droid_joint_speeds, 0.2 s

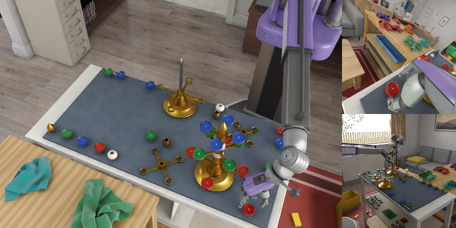R joints -21 80 298 -37 -66 91, 853 209 66, 15 10 -98, 57 -82 0, 36, tips 15 9 122, 15 85 123, 6 36 87, -9 31 79, -18 32 70. Torso joints 686. Base. Camera 1454 261 1163, -55 -35 -76, -54 84 0

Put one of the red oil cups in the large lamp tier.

[0.00, -0.01, 0.000, 0.00, 0.01, 0.01, 0.62, 0.000, 0.000, 0.000, 0.000, 0.000, 0.000, 0.000, 0.000, 0.000, 0.000, 0.000, 0.000, 0.000, 0.000, 0.000, 0.000, 0.000, 0.000, 0.00]
